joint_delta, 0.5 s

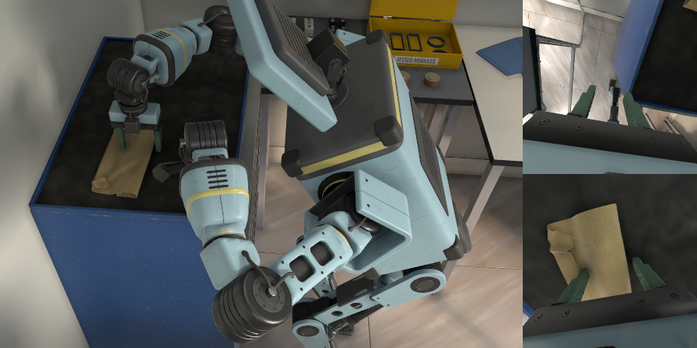R joints 135 10 -93 72 -77 94 -29, 571 -29 975, 0 0 -100, -100 0 0, 78. L joints 154 57 -89 128 119 -101 74, 367 236 1052, 5 1 -100, 1 -100 -1, 50. Torso joints 344. Base. Camera 221 958 1961, 3 -68 -73, -100 -7 3

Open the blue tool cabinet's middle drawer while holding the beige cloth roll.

R499502502500502498499480
